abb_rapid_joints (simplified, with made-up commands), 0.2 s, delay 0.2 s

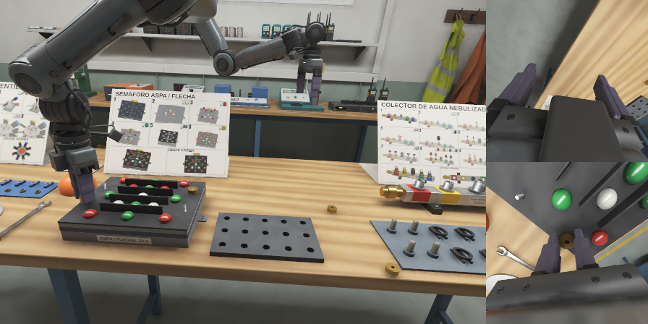R joints -35 59 -109 95 61 -27 -148, -280 -353 78, 0 0 -100, 56 -83 0, 25. L joints 24 -11 -39 89 16 -115 25, 461 -51 271, 0 0 -100, 0 -100 0, 94. Torso joints 689. Base. Camera -104 -979 399, 30 88 -38, 95 -30 4
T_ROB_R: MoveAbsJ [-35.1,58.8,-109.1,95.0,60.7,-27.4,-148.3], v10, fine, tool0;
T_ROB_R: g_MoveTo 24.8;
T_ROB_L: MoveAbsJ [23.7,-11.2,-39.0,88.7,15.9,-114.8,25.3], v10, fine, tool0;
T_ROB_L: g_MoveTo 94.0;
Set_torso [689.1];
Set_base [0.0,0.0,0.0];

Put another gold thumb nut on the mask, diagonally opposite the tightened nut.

T_ROB_R: MoveAbsJ [-35.0,58.0,-108.3,93.5,59.5,-27.4,-140.6], v30, fine, tool0;
T_ROB_R: g_MoveTo 1.3;
Set_base [-0.2,0.1,0.0];
